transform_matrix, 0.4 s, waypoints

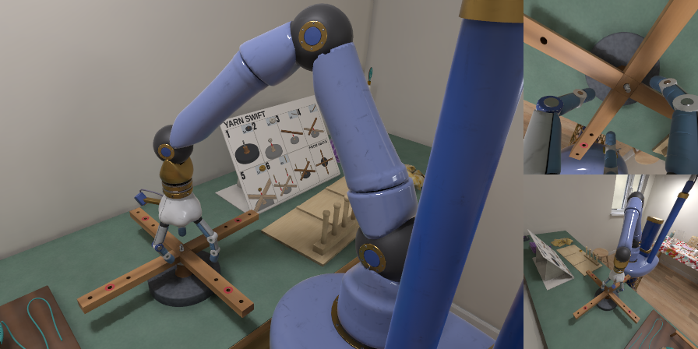R 436 173 934, 1 1 -100, 6 -100 -1, 99, tips 0 -34 146, 60 35 147, -59 34 146. Base. Camera -168 472 1471, 67 -58 -47, -65 -76 1
matrix: 0.998 0.056 0.007 0.436 0.056 -0.998 0.008 0.173 0.007 -0.008 -1.000 0.934; gripper: 0.099; thumb: 0.000 -0.034 0.146; index: 0.060 0.035 0.147; middle: -0.059 0.034 0.146
base: 0.000 0.000 0.000

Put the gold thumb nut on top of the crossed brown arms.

matrix: 0.959 0.223 0.173 0.440 0.218 -0.975 0.050 0.096 0.180 -0.010 -0.984 0.969; gripper: 0.100; thumb: 0.000 -0.047 0.147; index: 0.066 0.038 0.147; middle: -0.042 0.025 0.146
